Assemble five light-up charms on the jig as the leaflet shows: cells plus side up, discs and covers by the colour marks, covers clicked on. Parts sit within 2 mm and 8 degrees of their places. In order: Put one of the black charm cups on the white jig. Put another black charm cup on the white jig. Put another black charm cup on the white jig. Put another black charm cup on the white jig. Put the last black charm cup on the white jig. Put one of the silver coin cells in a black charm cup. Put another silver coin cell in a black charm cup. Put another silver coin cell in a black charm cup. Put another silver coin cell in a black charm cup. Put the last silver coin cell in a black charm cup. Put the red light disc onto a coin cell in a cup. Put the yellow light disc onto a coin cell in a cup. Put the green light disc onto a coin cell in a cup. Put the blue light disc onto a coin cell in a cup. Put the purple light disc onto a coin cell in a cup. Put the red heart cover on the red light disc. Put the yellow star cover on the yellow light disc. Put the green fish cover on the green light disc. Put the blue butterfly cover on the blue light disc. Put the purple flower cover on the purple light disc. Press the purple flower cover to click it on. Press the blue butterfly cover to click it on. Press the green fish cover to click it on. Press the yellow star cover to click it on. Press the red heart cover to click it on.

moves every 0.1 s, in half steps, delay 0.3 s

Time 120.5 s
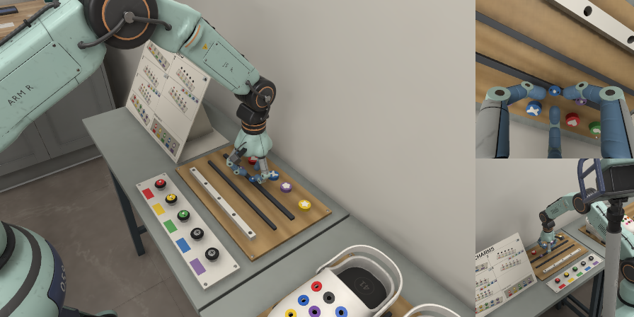C539 R512657425500600500450500587030t500477632i520511633m480511633e457537387

hold
Rt500500501
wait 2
Rt500504501i495498500m504498500
hold
Rt500504501i495498500m504497500
Rt500503501i495497500m504497500
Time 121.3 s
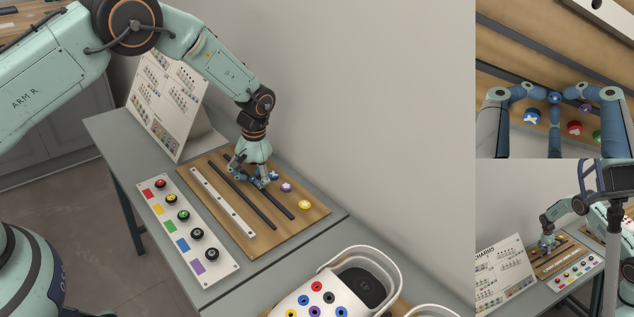C539 R512661425500600500450500587030t500477632i520511633m480511633e458540388

Rt500503501i496497500m504497500
Rt500503501i500500499m505498500
Rt500503501m505498500
Rt500500499i495498497m502499498
Rt500501498i492496497m503497497
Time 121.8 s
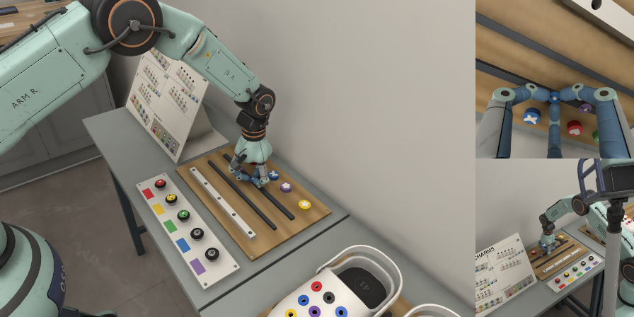C539 R512661425500600500450500587017t500483632i515508634m486508633e458540388

Rm503498497
R500502500i493497497
R500500500i494497497
R500488500
R502474500
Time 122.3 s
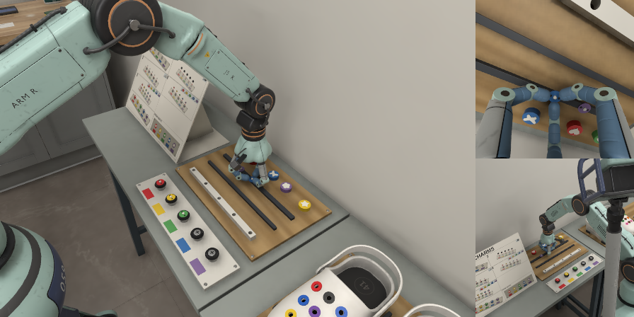C539 R511661426500600500450500587015t500483632i515508633m487506632e458540388

R498464496
R495460491t500503498
R484466476i496497498
R470480457500502500500
R458492438
